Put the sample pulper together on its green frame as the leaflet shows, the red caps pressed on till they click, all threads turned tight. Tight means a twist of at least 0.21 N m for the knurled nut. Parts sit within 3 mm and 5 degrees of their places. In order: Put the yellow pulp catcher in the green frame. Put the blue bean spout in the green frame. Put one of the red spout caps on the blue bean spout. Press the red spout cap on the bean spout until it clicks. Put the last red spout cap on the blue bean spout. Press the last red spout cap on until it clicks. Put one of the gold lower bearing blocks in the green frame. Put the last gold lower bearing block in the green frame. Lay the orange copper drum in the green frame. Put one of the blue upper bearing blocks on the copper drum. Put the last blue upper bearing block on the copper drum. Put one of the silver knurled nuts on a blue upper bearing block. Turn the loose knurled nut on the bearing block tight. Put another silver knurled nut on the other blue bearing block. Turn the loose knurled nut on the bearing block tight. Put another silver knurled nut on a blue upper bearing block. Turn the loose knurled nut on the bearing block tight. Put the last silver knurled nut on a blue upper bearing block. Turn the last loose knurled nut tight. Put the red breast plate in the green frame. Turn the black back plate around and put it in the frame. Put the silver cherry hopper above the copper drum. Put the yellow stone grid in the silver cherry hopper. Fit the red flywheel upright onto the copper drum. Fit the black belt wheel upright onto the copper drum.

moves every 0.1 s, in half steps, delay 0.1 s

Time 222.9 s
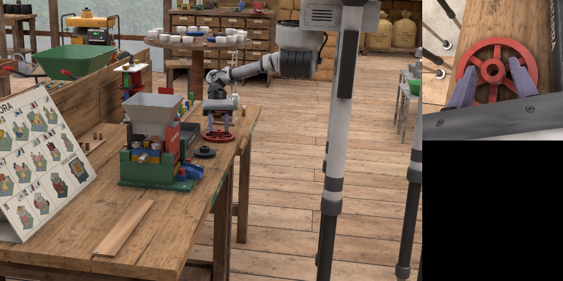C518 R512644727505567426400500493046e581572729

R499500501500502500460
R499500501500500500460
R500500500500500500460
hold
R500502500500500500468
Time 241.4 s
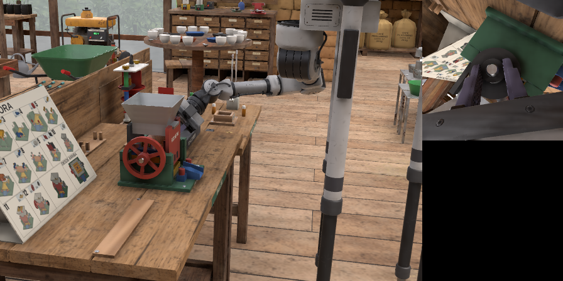C518 R467628661440548436570570487030e589593722

hold
hold
hold
R501498501
R514490514
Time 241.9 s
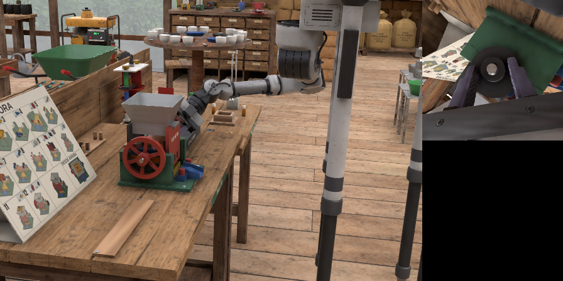C518 R467627661440548436570570487043e589593722

R526478530500500500540
R536460540500500500540
R540444545500500500540
R539436540500500500539e547480485
R535434536
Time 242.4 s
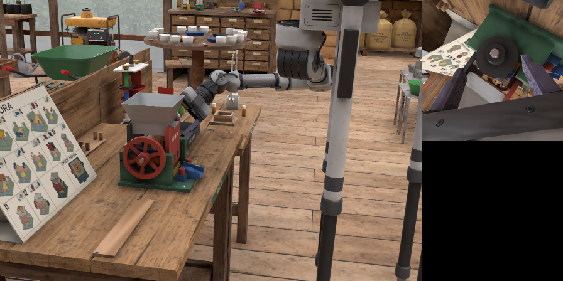C518 R475617670440548436570570487092e601588719

R525446529
R518464519
R508482509
hold
hold
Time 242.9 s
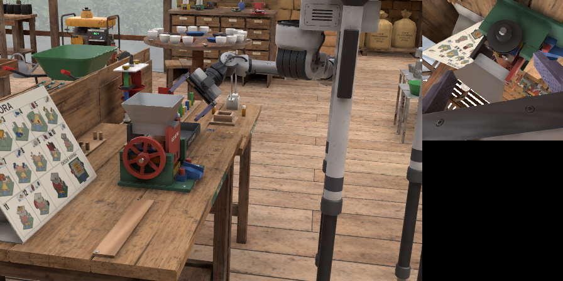C518 R480607675440548436570570487110e605585717

hold
R500500500
hold
hold
hold
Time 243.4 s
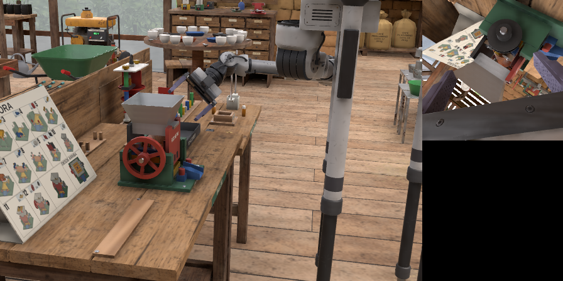C518 R480607675440548436570570487110e605585717

hold
hold
hold
hold
hold
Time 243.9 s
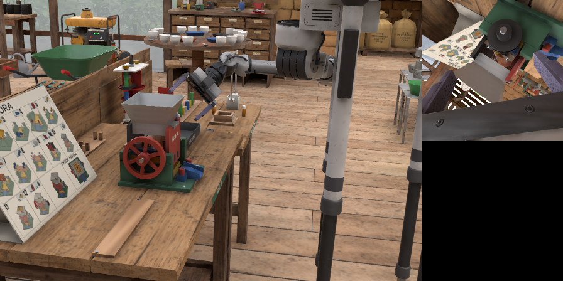C518 R480607675440548436570570487110e605585717

done
